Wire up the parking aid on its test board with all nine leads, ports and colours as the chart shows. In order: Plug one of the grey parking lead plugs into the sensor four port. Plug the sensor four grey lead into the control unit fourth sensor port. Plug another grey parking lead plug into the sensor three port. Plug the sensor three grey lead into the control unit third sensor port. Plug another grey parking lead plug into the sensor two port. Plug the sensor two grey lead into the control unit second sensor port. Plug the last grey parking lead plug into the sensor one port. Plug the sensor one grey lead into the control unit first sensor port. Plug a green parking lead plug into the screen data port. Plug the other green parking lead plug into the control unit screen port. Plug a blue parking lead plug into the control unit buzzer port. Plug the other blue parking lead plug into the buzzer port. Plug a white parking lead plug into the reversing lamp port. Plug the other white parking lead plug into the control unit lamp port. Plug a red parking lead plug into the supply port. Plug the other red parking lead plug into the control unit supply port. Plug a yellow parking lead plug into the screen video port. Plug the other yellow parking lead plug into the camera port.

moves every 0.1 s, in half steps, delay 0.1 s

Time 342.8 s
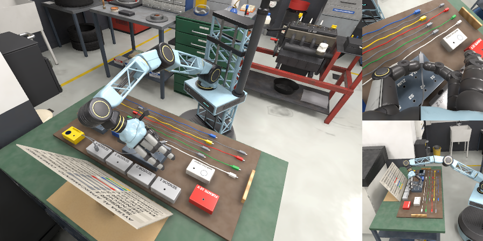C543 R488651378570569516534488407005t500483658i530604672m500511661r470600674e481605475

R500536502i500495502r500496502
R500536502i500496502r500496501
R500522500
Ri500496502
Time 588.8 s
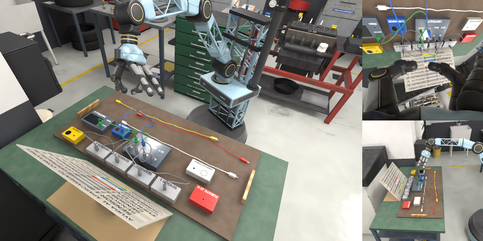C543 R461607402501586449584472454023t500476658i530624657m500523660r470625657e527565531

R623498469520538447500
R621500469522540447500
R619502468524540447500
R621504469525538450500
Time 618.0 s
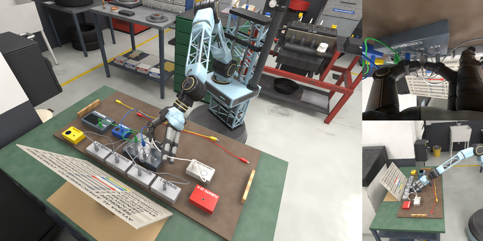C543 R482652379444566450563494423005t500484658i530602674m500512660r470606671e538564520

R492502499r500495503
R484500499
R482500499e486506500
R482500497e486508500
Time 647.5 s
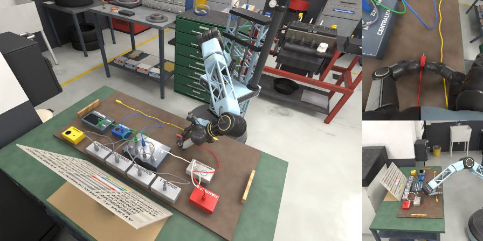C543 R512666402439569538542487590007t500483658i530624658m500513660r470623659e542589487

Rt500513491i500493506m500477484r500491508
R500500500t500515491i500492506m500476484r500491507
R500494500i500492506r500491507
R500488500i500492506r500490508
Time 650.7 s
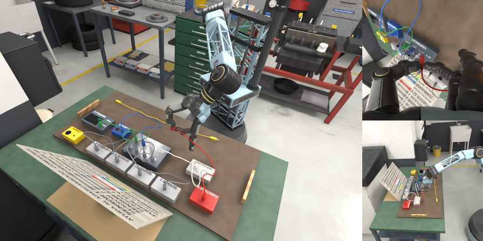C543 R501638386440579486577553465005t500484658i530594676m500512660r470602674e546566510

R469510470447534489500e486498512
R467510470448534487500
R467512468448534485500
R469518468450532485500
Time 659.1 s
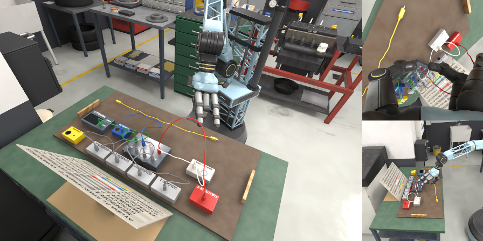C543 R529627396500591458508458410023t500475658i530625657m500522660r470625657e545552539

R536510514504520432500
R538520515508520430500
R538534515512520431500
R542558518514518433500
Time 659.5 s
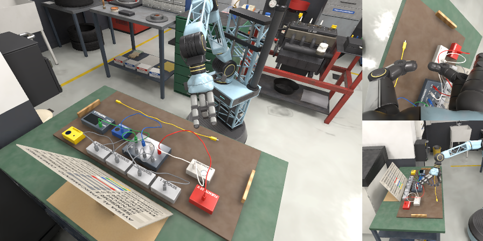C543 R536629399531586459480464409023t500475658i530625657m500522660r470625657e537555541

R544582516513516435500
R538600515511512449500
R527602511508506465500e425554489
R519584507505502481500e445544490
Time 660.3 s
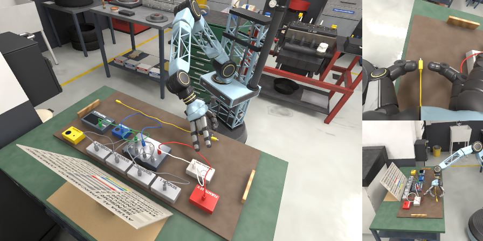C543 R547657403562569462458488410023t500475658i530625657m500522660r470625657e514571538

hold
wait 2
R498520502502494500500
R496538501502490500500
R496546499500492500500
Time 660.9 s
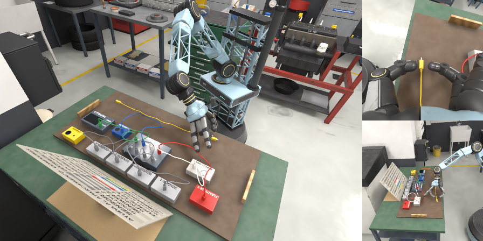C543 R547661403563569465461488409023t500475658i530625657m500522660r470625657e512573536

R500534500500496500500
R500520502
hold
hold
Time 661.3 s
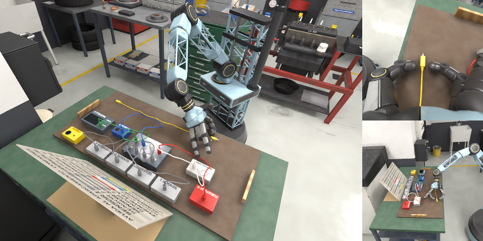C543 R547666403563569465463488408023t500476658i530625657m500522660r470625656e510575535

Rr500499501
R500502500
hold
Rt500502500m500498500
Rt500505500m500495500
R498504498m500495500
Rt500504500m500495500
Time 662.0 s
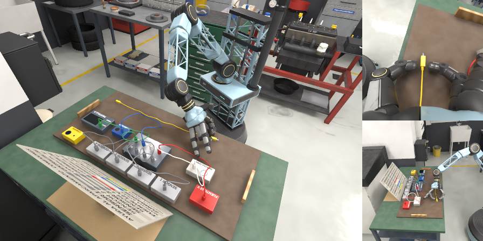C543 R547666403563569465463488408018t500478658i530625657m500519660r470625656e510575535

Rt500504500m500495500
Rm500495500
Rt500504500m500495500
Rt500504500m500500499
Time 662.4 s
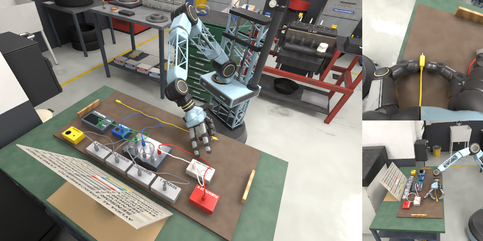C543 R547666403563569465463487408009t500482658i530625657m500513661r470625657e510575535

Rt500502498m500495497
Rt500508495i500494505m500485492r500494505
Rt500513491i500493506m500477486r500493506
R500496500t500515491i500492506m500476485r500493506
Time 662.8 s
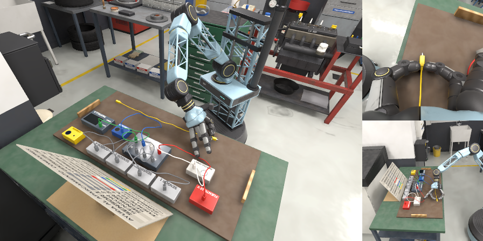C543 R547666403563569465463487408006t500483658i530622660m500512659r470624657e510575535

R502488500i500492506m500476485r500493506
R504478501t500515491i500492506r500492506
R504472499t500516490i500492505m500476484r500492506
R502470498t500513492i500492505m500480487r500492506
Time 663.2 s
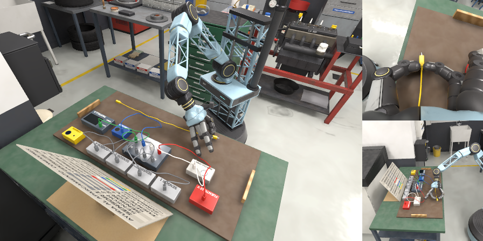C543 R547662403563569465463488408005t500483658i530611668m500511660r470616664e511574535

R502470498t500510494i500492505m500485491r500492505
R502474498t500508496i500492505m500488494r500492505
R502482498i500492505r500492505
Ri500493503r500492505
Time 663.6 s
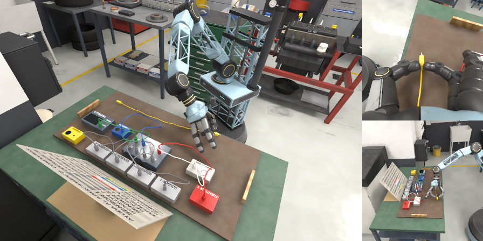C543 R548657402563569466463488408005t500483658i530601674m500511660r470606670e513572536

Ri500496502r500492505
Ri500497501r500493504
hold
hold
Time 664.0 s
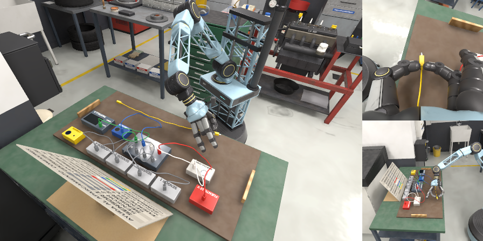C543 R548657402564569466463488408005t500483658i530596676m500511660r470597676e513572536

Re509494497
Re521486496
Re528482493
R498498502e525482494
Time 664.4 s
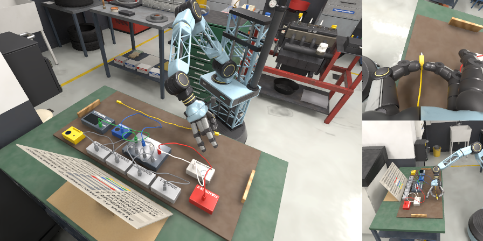C543 R548657402564569466463488408005t500483658i530595676m500511660r470597676e515571535

R482490509493496505500e517484509
R464482520486490512500e507484528
R444474531478486520500t500509495i500499500m500486492e501484543
R429470536475482524500t500511494m500484490
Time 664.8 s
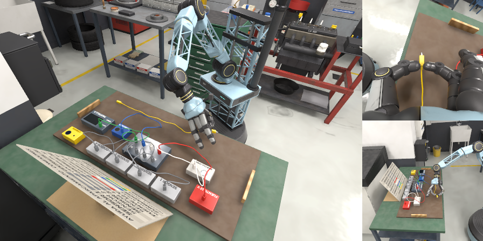C543 R541654406560571463470477408005t500483658i530595676m500511660r470597676e519567539

R420464541473478528500t500512493m500482489
R411462543470476531500t500513492m500479487
R411462543470474533500t500515491m500477485
R409464545472474534500t500516490m500475483
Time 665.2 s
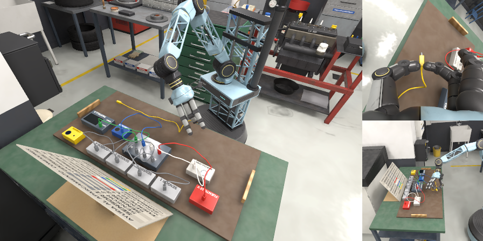C543 R525647413552574457489456411005t500483658i530594676m500511660r470597676e518564549

R407468542472474534500e506484548
R407468542474474534500e526476535
R408468541474474534500e541470519
R406472538475474536500e545472510
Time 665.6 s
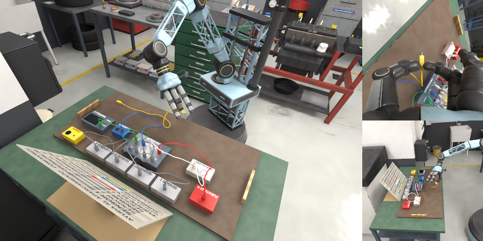C543 R506640422542576451518440422005t500483658i530594676m500511660r470597676e520560559

R404474540475474536500e540476505
R402476537477474539500e535480500
R402480536479474539500e520488503
R401484533479474539500e505496505
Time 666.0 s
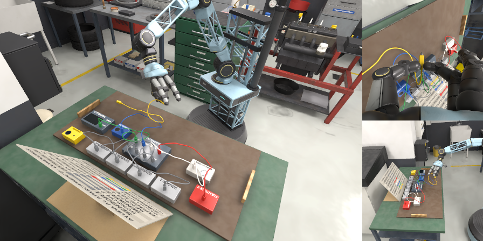C543 R483635431531577444552437442005t500483658i530594676m500511660r470597676e529555561

R397488531481474539500e495502505
R398492527481474541500e492504501
R397496522482474542500e484510501
R393500518482476542500e473516501
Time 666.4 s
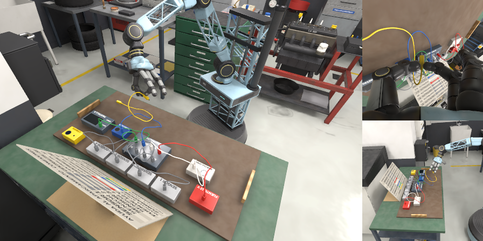C543 R462633436520576438578449463005t500483658i530594676m500511660r470597676e526556561

R393504507484476544500e466522498
R397506496484476544500e458528497
R401514476486476542500e445538492
R406520459487480538500e433548490
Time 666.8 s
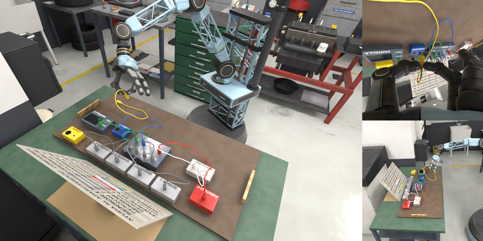C543 R440634436510573433595472484005t500483658i530594676m500511660r470597676e517562560

R421528439490484535500
R436536428491486529500
R453544431494490523500
R463550445495494517500
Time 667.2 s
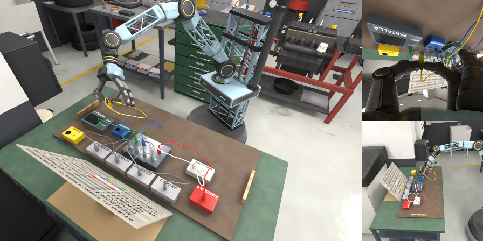C543 R425641423503571429600492496005t500483658i530594676m500511660r470597676e504574553

R480544466496498511500
R489540482497500506500
R499524494498500502500
Rt500515491m500477485
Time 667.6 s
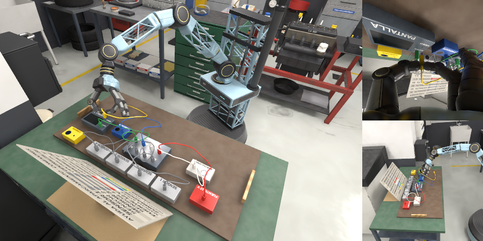C543 R422649418501570428600497498005t500483658i530594676m500511660r470597676e500579551

Rt500512493i500498501m500482489r500498500
Rt500509495i500496502m500487493r500497501
R500500498i500498501
Rt500508495i500501500
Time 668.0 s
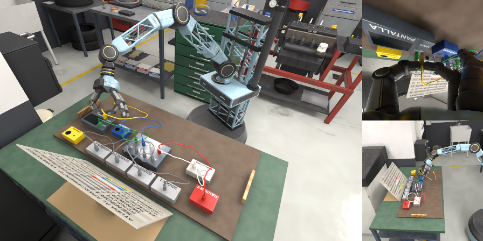C543 R422649418500569428600497498005t500483658i530591678m500511660r470594677e499579551

hold
hold
R500504498496500499500
R501510496494500497500
R500514498
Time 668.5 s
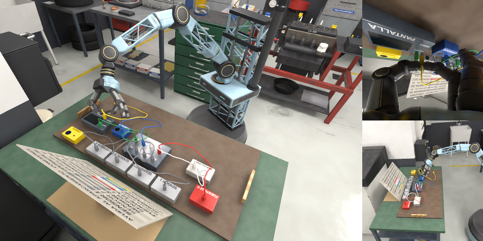C543 R422649417501569427600497498005t500483658i530594677m500511660r470594677e499579551

R500514498
R502512498
R500514500
R500512500
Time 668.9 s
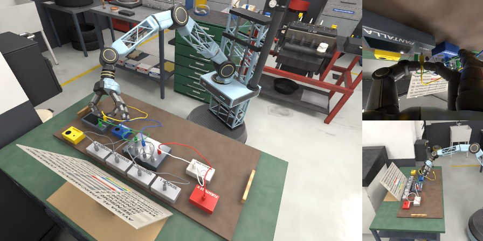C543 R422652417501567426600495498005t500483658i530594677m500511660r470594677e498581552

R500512500
Rt500509495i500501499m500486492r500501499
R500508500t500511494m500484490
Rt500512493m500481488
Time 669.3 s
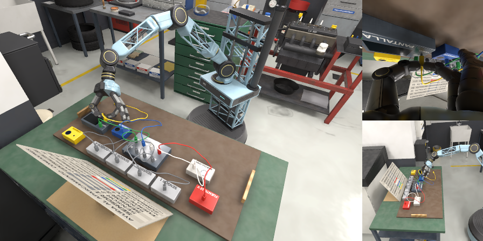C543 R422654417501567426600496498005t500483658i530594676m500511660r470594676e497581552

Rt500514492m500479487
Rt500515491m500477485
Rt500517490m500475483
hold
R500508498
R500512498
R502516498
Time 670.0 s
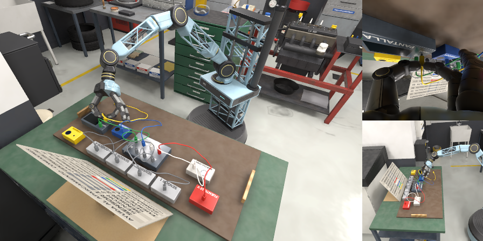C543 R422654417501567426600496498004t500484658i530595676m500511660r470595676e497581552

R502518498
R500520498
R501522496
R501520496
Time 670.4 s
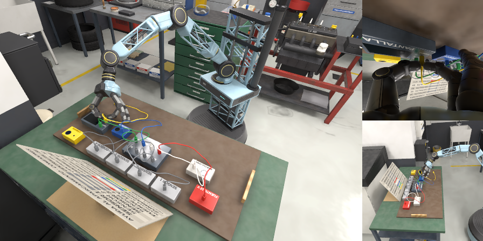C543 R422655417501567426600496498005t500484658i530595676m500511660r470595676e496582552

hold
hold
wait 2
R501510496t500514492m500477486
R503504496t500506497m500490495
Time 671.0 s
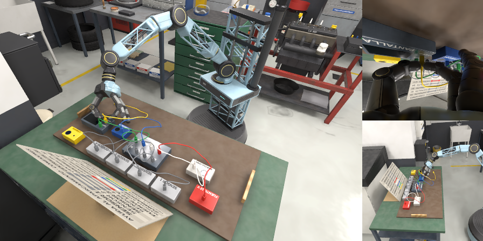C543 R422655417501567426600496498004t500484658i530595676m500511660r470595676e496582552

Rt500499500m500499500
R502500500m500501500
R500484514t500499500
R500460535t500499500m500502500
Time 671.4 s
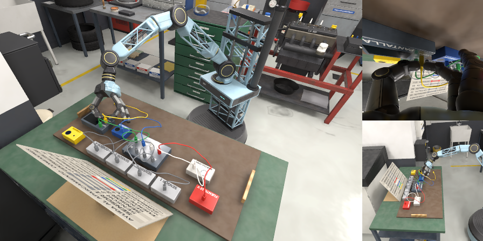C543 R423655417501568426600495498006t500482658i530595676m500512660r470595676e497582553

R499438561t500498500i500506498m500504500r500505497e532458536
R498428579502500502500t500495500i500517491m500507500r500517491e551444531
R499418583506496509500t500492500i500520489m500509500r500520488e566436520
R501414577515490521500t500494500i500516489r500516490e567440512
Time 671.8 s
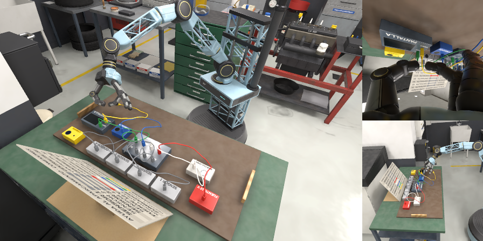C543 R422640432500568427600499498017t500478658i530610669m500518660r470609668e507570560

R504436556527482533500t500497500i500513490r500512491e562450495
R504466533535478543500i500505496r500509494e557462478
R507486517538476547500i500506495r500507495
R505492517540474548500i500505496r500504497
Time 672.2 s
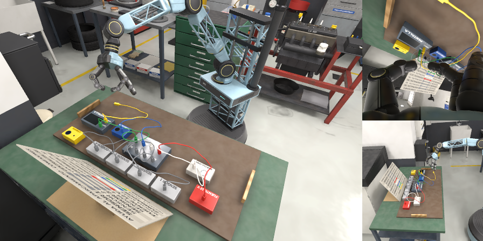C543 R423632441488580442596525515024t500475658i530619662m500522660r470623659e518562557

R505494519543474544500i500505496
R505496517545472543500i500504496
R507496517548472541500
R505498515550472539500i500503497
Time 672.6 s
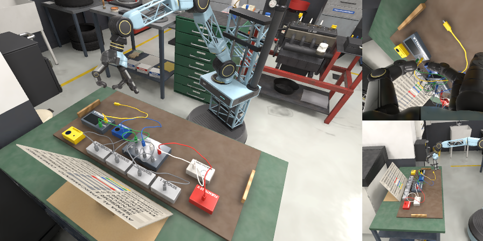C543 R424631446472589463579543543024t500475658i530621660m500522660r470625657e527558551

R505500515551472535500i500503497
R505500515551472533500
R505504517553472532500e517500473
R505512517556472530500i500503497e497508483
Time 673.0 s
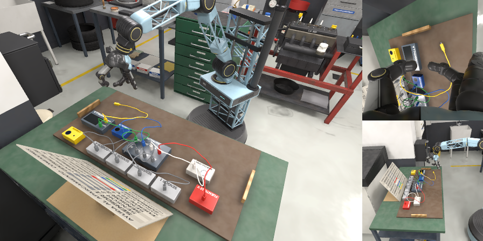C543 R424631450456589487557539573024t500475658i530620661m500522660r470625657e532557544

R505522517556472526500e477516494
R505530517557474524500i500503497e460522499
R505544517557476522500i500503497e443532500
R503560519557478520500i500503497e429544500
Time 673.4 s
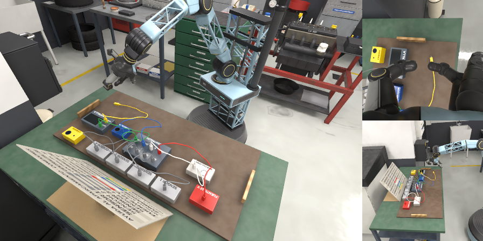C543 R425636454443582508538517591024t500475658i530619662m500522660r470625657e528559544

R503576519548482517500i500503497e441544492
R501588514538486513500i500503497e461534477
R504582511525492507500e478524474
R503566507514496502500i500505496e483518481
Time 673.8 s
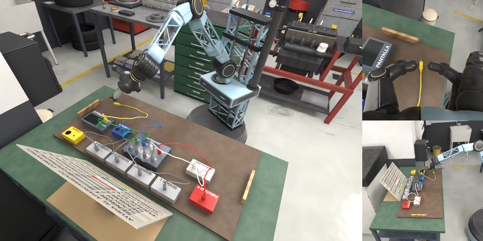C543 R425653458433570525525489596024t500475658i530616665m500522660r470624657e516568542

R501536504i500506495
R500514502i500506495
R500502500i500505496
Ri500505496
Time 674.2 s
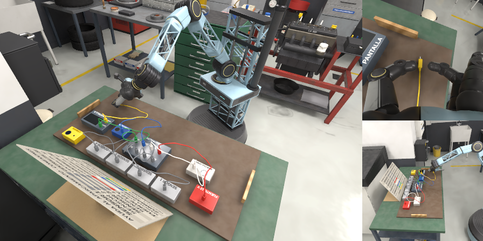C543 R425658459433569526525488596024t500475658i530620661m500522660r470624657e515569541

Ri500504496
hold
R500502500i500503497
R498516498i500503497
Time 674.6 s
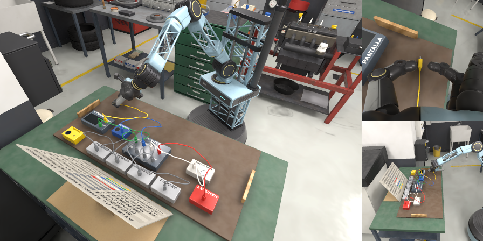C543 R425658459433569526525488596024t500475658i530621661m500522660r470624657e514569540

R496534497500500502500
R496542497
R498538500i500503497
R500522500
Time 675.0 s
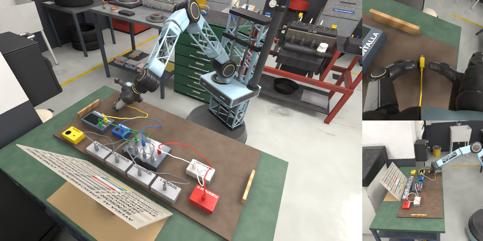C543 R425665458432569526525488596024t500475658i530620661m500522660r470624657e512571538

R500510500i500503497
Ri500503497
R500502500i500503497
Ri500503497
Ri500503497
Rt500501500i500508493m500498500
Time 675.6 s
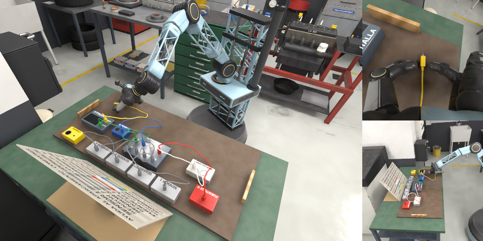C543 R425666458432569526525488596023t500476658i530616664m500522660r470624657e512572538

R500502502t500505500m500495500
Rm500495500
Rm500494500
Rt500504500m500494500
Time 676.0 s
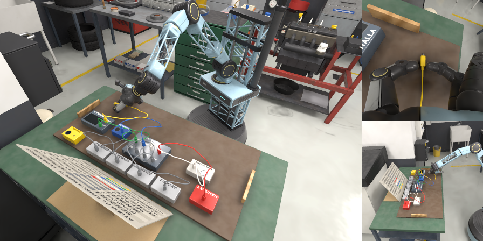C543 R425666458432569526525488596015t500479658i530621660m500517661r470624657e512572538

Rm500494500
Rt500504500m500500499
Rt500504500
Rt500504497i500502498m500491495r500499501
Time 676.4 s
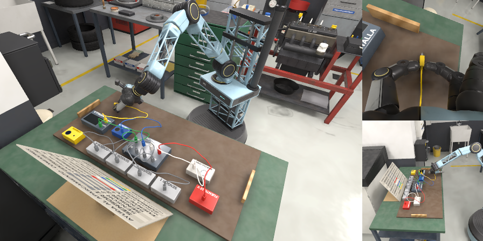C543 R425666458432569526525488596009t500482658i530622660m500514660r470624657e512572538

Rt500508494i500498501m500481490r500495504
Rt500513491i500494505m500474484r500492507
Rt500510494i500492506m500480489r500492506
Rt500509495i500494505m500485492r500492506
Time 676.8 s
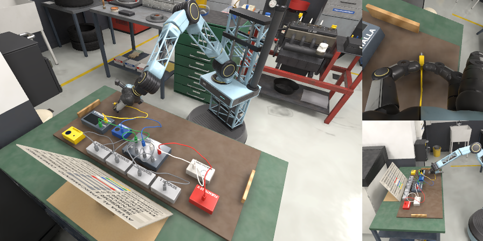C543 R425666458432569526525488596005t500483657i530613667m500511659r470617663e512572538

Ri500496503m500484491r500492506
Rt500510493i500498501m500482489r500492505
Rt500512492m500480487r500492505
Rt500513491m500478485r500494504
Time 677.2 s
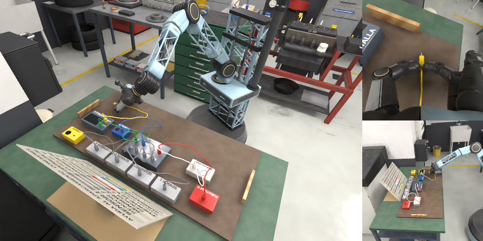C543 R425666458432569526525488596005t500483657i530608670m500511659r470608670e512572538

Ri500496502m500478486r500493504
R500500500i500495503
R500494500i500495503r500495503
R500488500i500495502r500494503
R502478498
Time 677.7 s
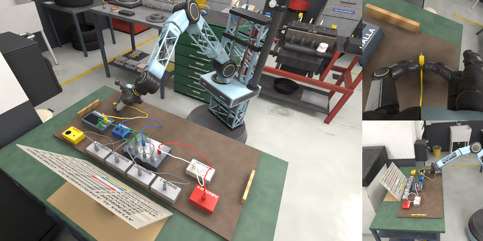C543 R425666459432569526525488596005t500483657i530603673m500511659r470606671e513571539

R502472498t500512492i500497501m500479487r500494503
R504468499t500511493i500494502m500482489r500494503
R502470500t500508495i500494503m500486493r500494503
R502474500t500505497i500495502m500491496r500495502
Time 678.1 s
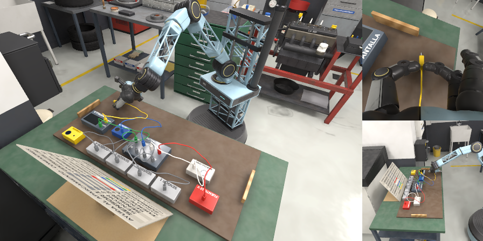C543 R425660458432569526525488596005t500483657i530596675m500511659r470599675e515569539

R500482500m500491495e501498508
R500490500r500498501
Ri500501500
hold
